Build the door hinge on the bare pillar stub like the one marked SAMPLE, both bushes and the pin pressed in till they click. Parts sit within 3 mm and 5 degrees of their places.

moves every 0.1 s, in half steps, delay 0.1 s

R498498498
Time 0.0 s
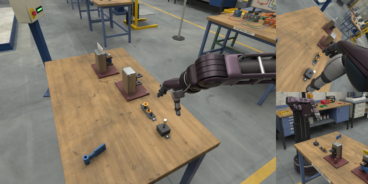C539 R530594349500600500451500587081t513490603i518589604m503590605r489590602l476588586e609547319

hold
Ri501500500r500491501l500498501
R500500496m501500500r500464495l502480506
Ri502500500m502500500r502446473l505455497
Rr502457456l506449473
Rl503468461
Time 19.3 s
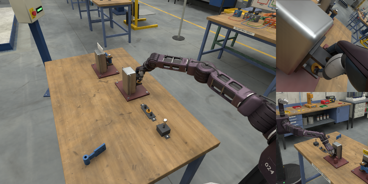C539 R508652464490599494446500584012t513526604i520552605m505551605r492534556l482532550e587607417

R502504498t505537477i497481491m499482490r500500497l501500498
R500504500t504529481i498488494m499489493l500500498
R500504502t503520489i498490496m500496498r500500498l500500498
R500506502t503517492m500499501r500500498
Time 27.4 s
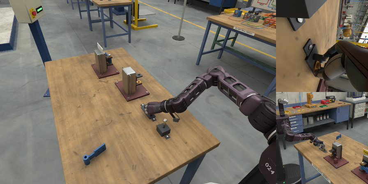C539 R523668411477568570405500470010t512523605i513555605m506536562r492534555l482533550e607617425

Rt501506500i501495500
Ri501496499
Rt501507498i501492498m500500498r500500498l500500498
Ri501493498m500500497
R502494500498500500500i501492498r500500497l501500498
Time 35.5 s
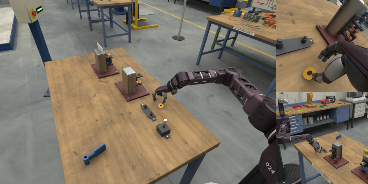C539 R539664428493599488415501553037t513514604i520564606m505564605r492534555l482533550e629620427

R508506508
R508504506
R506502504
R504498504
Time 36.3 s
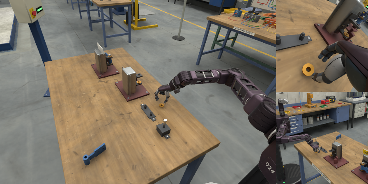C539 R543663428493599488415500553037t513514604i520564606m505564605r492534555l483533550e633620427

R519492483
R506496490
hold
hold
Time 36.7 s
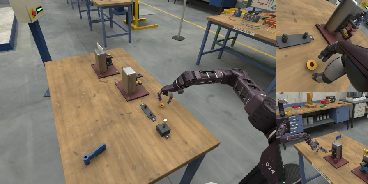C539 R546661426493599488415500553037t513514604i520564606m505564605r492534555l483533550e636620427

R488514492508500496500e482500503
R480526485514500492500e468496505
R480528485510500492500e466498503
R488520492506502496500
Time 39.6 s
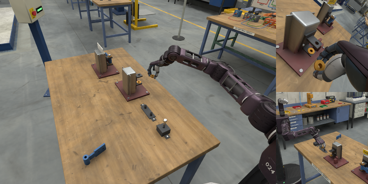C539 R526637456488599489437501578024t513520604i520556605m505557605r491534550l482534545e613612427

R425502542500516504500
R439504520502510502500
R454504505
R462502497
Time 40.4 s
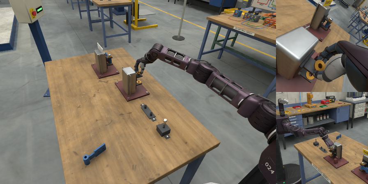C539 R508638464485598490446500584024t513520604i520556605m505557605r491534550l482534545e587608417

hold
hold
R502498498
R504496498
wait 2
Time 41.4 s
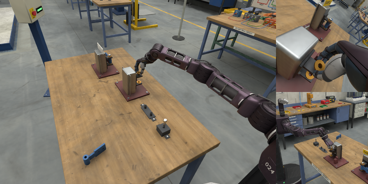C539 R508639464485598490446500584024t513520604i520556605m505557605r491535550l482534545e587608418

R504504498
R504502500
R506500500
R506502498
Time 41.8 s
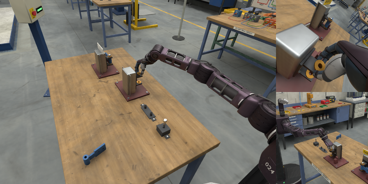C539 R509640464485598490446500584024t513520604i520556605m505557605r491535550l482534545e588608418

hold
R500504498
R498504496
R498504496m500499500
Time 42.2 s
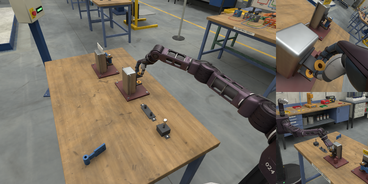C539 R509640464484598490446500584024t513520604i520556605m505557604r491535550l482534545e589609418

Rt501507499
Rt500504499i499497499m500498500
hold
hold
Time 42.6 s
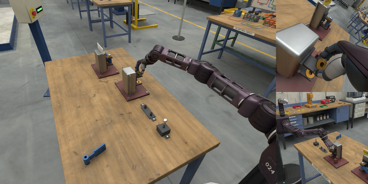C539 R509640464484598490446500584018t513524604i520554605m505556604r491535550l482534545e588609418

R500498496500500500500i500498500
R502494496502500500500
R502494494506502500500
R502496492510502502500m500499500
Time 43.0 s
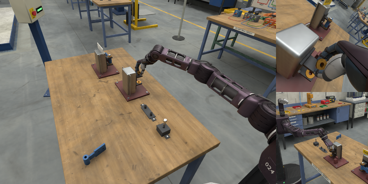C539 R509640464484598491446499584018t513524604i520554605m505555604r491535550l482534545e589609418

R502498490512502502500t500501500i500499500r500500501
R504500492512502500500l500500501
R504500490512502500500t500500501m500500501r500499502
R502500490510502500500l500500502
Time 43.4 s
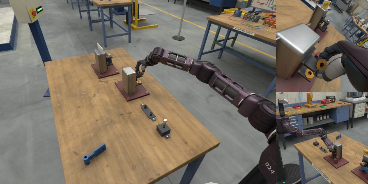C539 R509640463484599500447491584019t513523604i520554605m505555604r492535551l482534546e592610420

R502500494506500500500i499500500r500499502
Rl501499502
Rt500500499
Rr500500501
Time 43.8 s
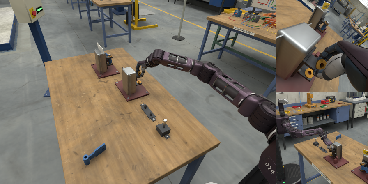C539 R509640462484599504447488584020t513522605i519554605m505555605r492534553l482533548e594610421

Ri501500500
Rr500500501
R500500498
R500502498
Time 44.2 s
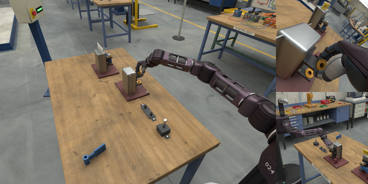C539 R509640462484599503447488584020t513522604i520554605m505555605r492534554l482533548e594610421

Ri500499500
Rl500500501
Ri500502500m500501500
hold
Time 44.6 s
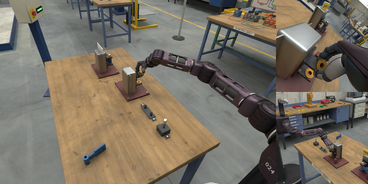C539 R509640462483599504447488584020t513522604i520554605m505556605r492534554l482533549e594610421

Rt500497500i500506500m500504500r500500501
Rt500491500i500510500m500510500
Rt500488500i500513500m500513500r500500501l500500501
Rt500490500m500512500
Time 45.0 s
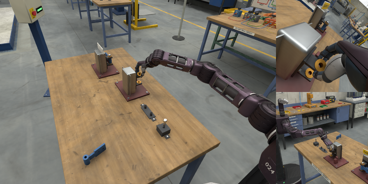C539 R509641462484599503447488584033t513517604i520562605m505562605r492534555l482533549e594610421

Rm500506500
hold
hold
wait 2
R502490498498500500500t500507500i500494500m500494500
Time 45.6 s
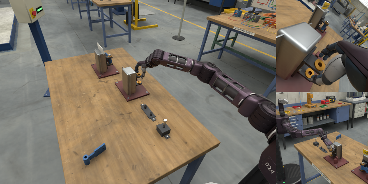C539 R509641462484599503447488584048t513509604i520569605m505570605r492534555l482533550e594610421

R500482500496500498500t500513500i500488500m500488500
R498480502492500494500t500513500i500488500m500488500
R496486504488498492500t500510500i499487500m500488500
R496490506488498492500t500509500i499494500m500489500
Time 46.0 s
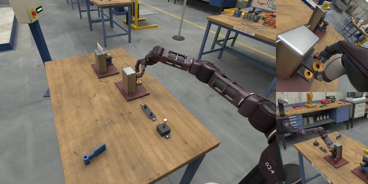C539 R509638463486599499447493584025t513521604i520558605m505559605r492534555l482533550e591609420

R498492506492498494500t500507500i500494500m500495500
Rt500502500m500496500
R502498498t500499500i500499500m500499500
R502500496500500500500t501507498i499495498m500494498r500500499l500500499
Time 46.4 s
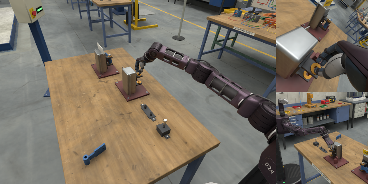C539 R508637464490599494446500584011t513527604i520551606m505551606r492534555l482533550e585607416

R502502498t500502500i500499500m500499500r500500501l501500500
Rt501507498i499496499m500496498r500500499l500500499
R502502498t501513495i499493498m500494497r500500498l501500498
R502504496t499498501i500501501m500502501r500500501l500500501
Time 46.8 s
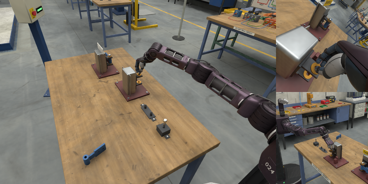C539 R508637464490599494446500584002t513532603i519547605m505547604r492534555l482533550e585607416

R502506496i501504501m500504502r500500501l500500501
R502506498
R502506498t500497501
R502508498
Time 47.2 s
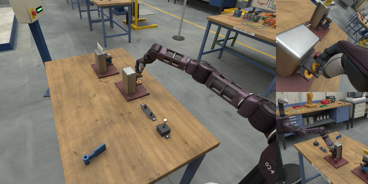C539 R508639464490599494446500584007t512530604i520549605m505549605r492534555l482533550e585608416

R502512496
R502516498
R500522498m500501501
R500526498
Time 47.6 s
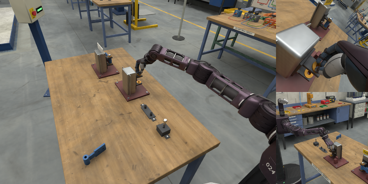C539 R509639464489599494445499584007t513530604i520550605m505550604r492534555l482533550e586608417

R498528500t500498500
R498528500t500497501
R498526500t500502500i500498500m500500501
R498518500t501509497i499495498m500497499r500500498l500501498
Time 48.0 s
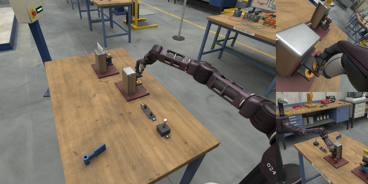C539 R509639464489599494445498584007t513531604i520550605m505551604r492534555l482533550e586608417

R500506500t502516494i498491497m500493498l501500498
R504492500t502517493r500500497l501500498
R514474500t501511496l501500498
R528468499t499489504i501504502m500503503r500500502l500500502
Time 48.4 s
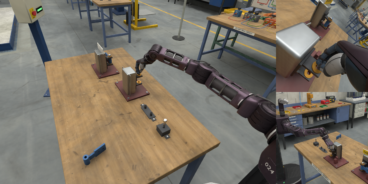C539 R509639464490599494446500584000t513540601i519546604m505547603r492534553l482533548e586608417

R534474499i501504501l500500502
R522488499m500503502r500500502
Rt500496501i500501500r500500501l500500501
hold
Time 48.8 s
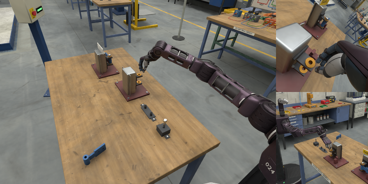C539 R514635464490599494446500584007t512530605i520550605m505550605r492534555l482533550e591608420

hold
hold
R511502476502500506500t500492500i500507500m500507500
R521508451504500514500
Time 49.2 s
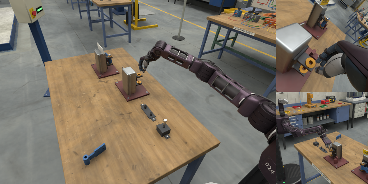C539 R514635464489599494446500584008t512529605i520550605m505550605r492534555l482533550e591608420

R532514423503498522500
R531518401501496526500
R519520387501496522500
R499522384500496516500
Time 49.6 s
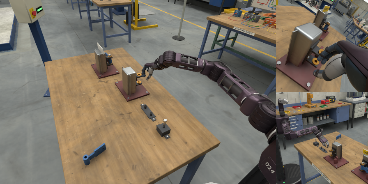C539 R519638448474597497446488583022t512522605i520556605m505557605r492534555l482533550e608611426

R473520385498494510500
R453520387498494504500
R441518388498494500500
R435516388498494498500
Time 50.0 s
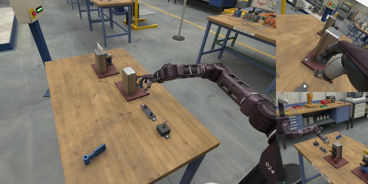C539 R512642424468595496444485581022t512522605i520557605m505557605r492534555l482533550e607612426

R435514390498494498500
R435514390498494498500
R435516390498494496500
R433514392498494496500
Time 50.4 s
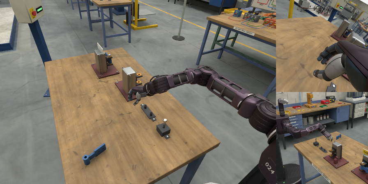C539 R498645402470595493440487579022t512522605i520557605m505557605r492534555l482533550e589612419

R433514390498494498500
R435514390498494498500
R437514392500494498500
R437514392500494500500
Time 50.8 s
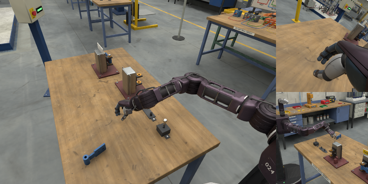C539 R484649379473596490437490577022t512522605i520557605m505557605r492534555l482533550e570614405

R435514392498494500500
R435512392498496498500
R441510398498496498500
R447510408500496500500
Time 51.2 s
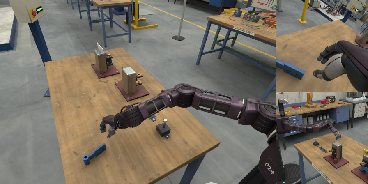C539 R470652357476596489434492574022t512522605i520557605m505557605r492534555l482533550e556616384

R460506433500496502500
R475504455
R489500480500498502500
Re496460490
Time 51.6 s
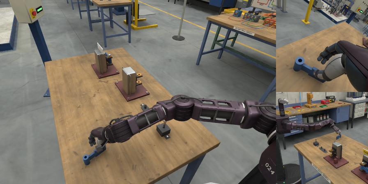C539 R462654344476596488432493573022t512522605i520557605m505557605r492534555l482533550e550616366

hold
Re498462504
Re498442498
hold
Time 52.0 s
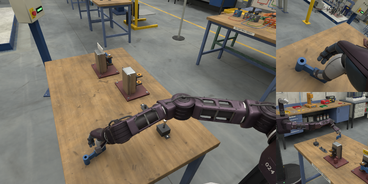C539 R462654344476596488432492572022t512522605i520557605m505557605r492534555l482533550e549614365

hold
hold
hold
hold
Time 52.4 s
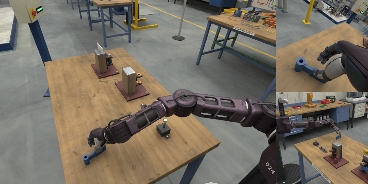C539 R462654344476596488432492573022t512522605i520557605m505557605r492534555l482533550e549609365

R504496498
hold
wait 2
R498516498
R492532496
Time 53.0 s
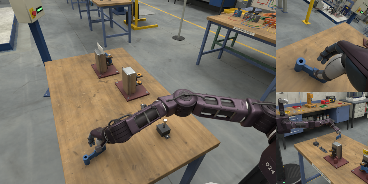C539 R462654344476596488432492573022t512522605i520557605m505557605r492534555l482533550e549609365

R492538494
R496532496
R500526498500502500500
R502522500
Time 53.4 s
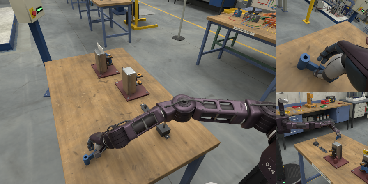C539 R460661344476596488432492573022t512522605i520557605m505557605r492534555l482533550e549613362

R502514498
hold
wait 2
Rt500506500i500495500m500494500
hold
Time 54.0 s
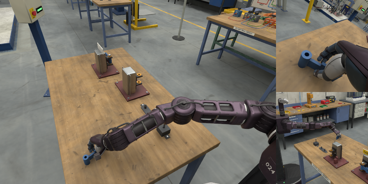C539 R460664343476596488432493573022t512522605i520557605m505557605r492534555l482533550e549615361

Rt500506500i500495500m500494500
Rt500505500i500494500m500494500
Rt500505500i500495500m500494500
Rt500505500i500494500m500494500
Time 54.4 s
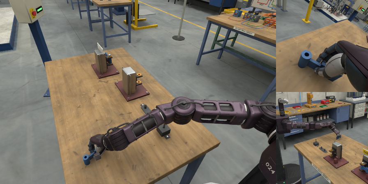C539 R460664344476596488432493573009t512528605i520550606m506550606r492534555l482533550e549615361

Rt500501500i500495500m500499499
Rt502517493i498491496m499491495r500500499l500500499
Rt505533482i496484492m498484490r500500498l500500498
Rt507542470i495479487m498478486r500500497l501500498
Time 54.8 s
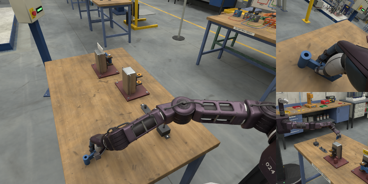C539 R460664344476596488432493573004t512530605i520547606m506547606r492534555l482533550e549615361

R504490500t507540472l501500498
R506478504500498500500i499477487r500500498l501500498
R518470517500494502500i496477488m498478486r500500498
R537472539502488504500m498477485r500500498l500500498
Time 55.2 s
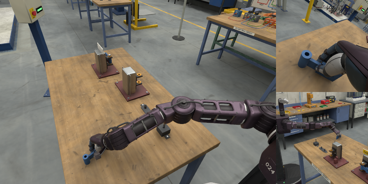C539 R460663344477596488432493573001t513533604i519547605m505547605r492533552l483533547e549614362

R558474568502480504500
R577474588502472504500r500500498l500500498e560480648
R587474599504470506500e582484650
R591476601504468506500e598490639
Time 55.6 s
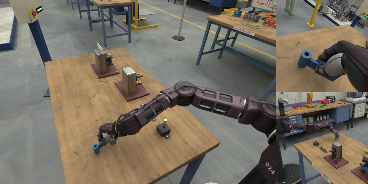C539 R471658356475596486423489563001t513533604i520547606m506547605r492533550l482533545e557611386

R589476603504468506500t506539473r500501498l500501499e610496625
R589474603504468506500
R589474603504468506500
R589476603502468504500
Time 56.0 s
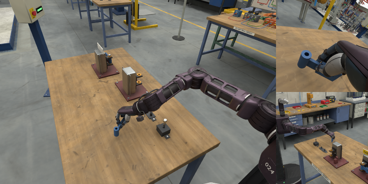C539 R489654377474595483412484544001t513533604i520547606m506547605r492534548l482534544e578610412

R589476603502466506500r499501499l500501499
R589474601504466506500
R585474599504470506500
R581476594504472506500e601520519
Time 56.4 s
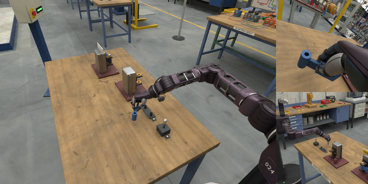C539 R507649399475595479405480522001t513533604i520547606m506547606r491535547l482535543e604613425

R566480578504476506500e576520510
R546484553502482504500e548518503
R527490531500488502500e528512501
R512494510e512504500
